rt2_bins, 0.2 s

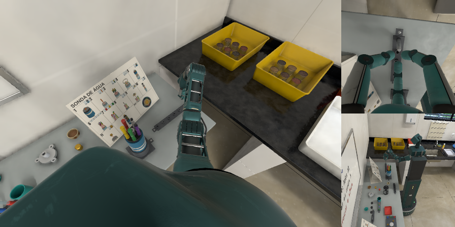R 538 353 941, -1 -1 -100, -50 -86 1, 16, tips 0 -17 153, 14 8 153, -14 8 153. Base. Head 43 57. Camera 81 48 1593, 40 37 -84, 68 -74 0

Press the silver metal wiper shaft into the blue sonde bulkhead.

0 128 130 127 128 128 128 226 128 128 128 128 128 128 128 128 128 128 128 128 128 128
